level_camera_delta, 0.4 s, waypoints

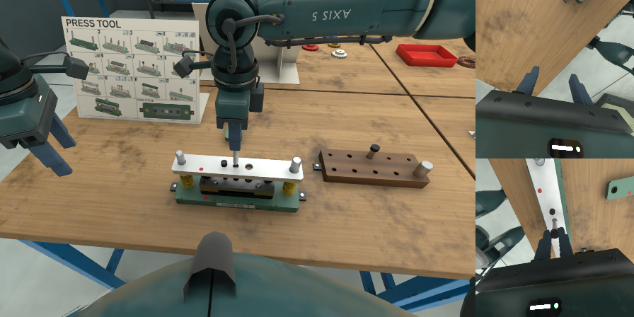R -4 294 314, 0 100 0, 9 0 100, 16. L -302 283 265, 0 100 0, 37 0 -93, 60. Base. Head -5 48. Camera 1325, 0 74 67, 100 0 0

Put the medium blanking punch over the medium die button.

R500516500500500500485 L500500500 B500500500
